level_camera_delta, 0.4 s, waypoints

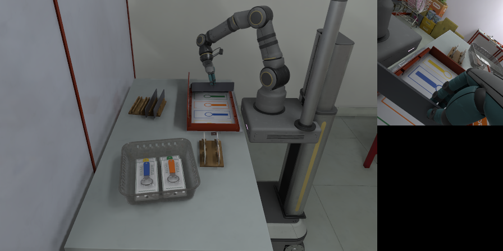R 125 631 1326, 20 98 -7, -5 -6 -100, 0, tips 13 32 104, 20 45 106, 5 45 105. Base. Camera 731, 0 55 83, 100 0 0

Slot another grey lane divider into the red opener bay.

R498521500500500500499t501508497i499496499m500497499 B500500500
